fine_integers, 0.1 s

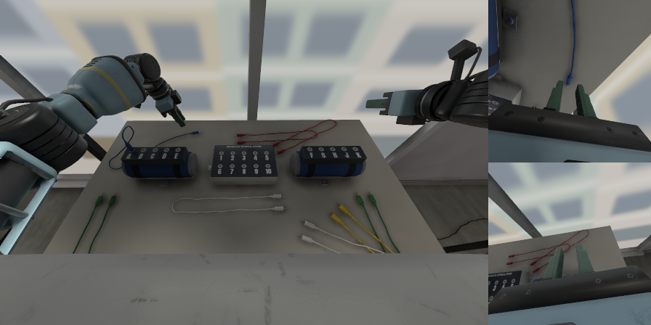R 564 -354 1047, 81 6 -58, 8 -100 0, 25. L 695 245 881, 7 -23 -97, 97 24 1, 25. Base. Head 0 54. Camera 186 0 1304, 59 0 -81, 0 -100 0
56413,-35377,104661,-27624,-1089,-14242,2455,69507,24487,88135,18109,23174,-2043,2454,0,0,0,-9,9442

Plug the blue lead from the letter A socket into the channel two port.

56451,-35343,104647,-27627,-1092,-14239,2455,69912,23494,86044,17457,22336,-3056,2454,6,0,0,-9,9437
